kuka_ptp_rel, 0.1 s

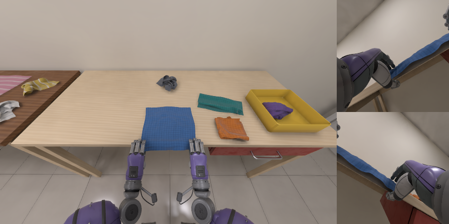R joints 12 29 -47 104 -110 -59 120, 402 -106 793, 91 0 -42, 42 0 91, 44, tips 15 18 124, 21 77 125, 4 77 125, -13 77 121. L joints 26 39 -67 105 -97 -74 117, 400 117 791, 90 0 -43, -43 0 -90, 44, tips 15 -17 125, 21 -76 126, 4 -76 126, -13 -76 122. Torso joints 412. Base. Head 0 48. Camera 172 0 1291, 67 0 -74, 0 -100 0

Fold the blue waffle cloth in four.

R: PTP_REL {A1 -0.22, A2 0.11, A3 -0.01, A4 0.31, A5 -0.02, A6 -0.06, A7 -0.14}
R: GRIP(36.3)
R: SET_thumb({thumb_x 0.0, thumb_y -2.0, thumb_z 0.0})
R: SET_middle({middle_x 0.0, middle_y -2.6, middle_z 0.0})
L: PTP_REL {A1 -0.09, A2 0.19, A3 0.04, A4 0.38, A5 0.05, A6 0.01, A7 -0.19}
L: GRIP(36.0)
L: SET_thumb({thumb_x -1.0, thumb_y 2.8, thumb_z 1.0})
L: SET_index({index_x 0.0, index_y 0.2, index_z 0.9})
L: SET_middle({middle_x 0.0, middle_y 2.8, middle_z 1.0})
